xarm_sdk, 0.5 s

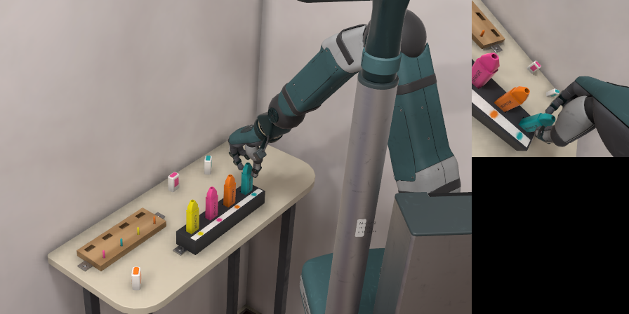R 494 260 100, 11 -13 -99, 73 69 -1, 14, tips 15 27 125, 15 67 125, 6 43 71. Base. Camera -905 455 1083, 82 -10 -56, -10 -99 3
arm.set_servo_cartesian([493.5, 259.9, 100.0, -179.4, 9.8, 133.4])
arm.set_gripper_position(121)
arm.move_thumb(15.3, 26.6, 124.7)
arm.move_index(15.2, 67.3, 125.5)
arm.move_middle(6.3, 43.2, 71.3)
base.move(0.0, 0.0, 0.0)

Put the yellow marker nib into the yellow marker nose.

arm.set_servo_cartesian([488.2, 270.8, 136.0, -179.6, 10.3, 135.4])
arm.set_gripper_position(108)
arm.move_thumb(15.4, 26.8, 124.7)
arm.move_index(15.3, 65.1, 125.4)
arm.move_middle(6.2, 43.1, 73.6)
base.move(0.1, 0.0, 0.0)
